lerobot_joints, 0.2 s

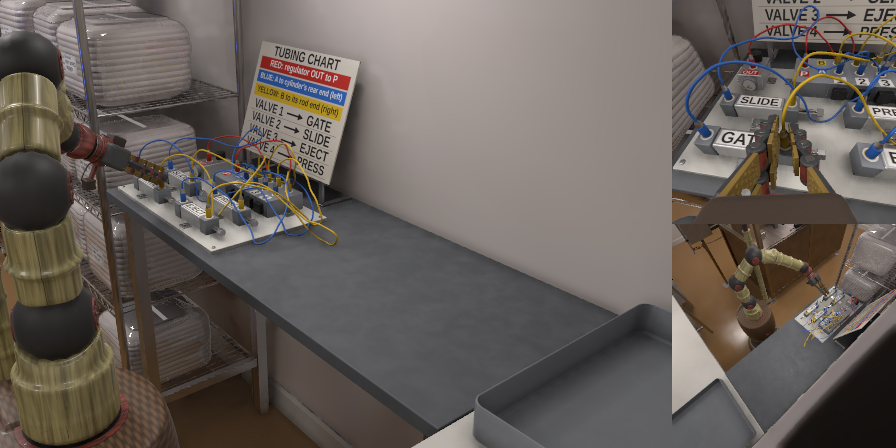R joints -71 -5 44 86 -75 48 110, 425 538 82, 82 18 -54, 22 -98 0, 12. Torso joints 37. Camera -170 -1027 635, 54 75 -39, 81 -59 0
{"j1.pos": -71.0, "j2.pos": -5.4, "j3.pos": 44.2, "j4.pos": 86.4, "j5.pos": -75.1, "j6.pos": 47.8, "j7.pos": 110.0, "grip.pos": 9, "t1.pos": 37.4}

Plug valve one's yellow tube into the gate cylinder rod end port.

{"j1.pos": -70.8, "j2.pos": -4.9, "j3.pos": 44.7, "j4.pos": 86.6, "j5.pos": -74.9, "j6.pos": 47.1, "j7.pos": 110.2, "grip.pos": 5, "t1.pos": 37.0}
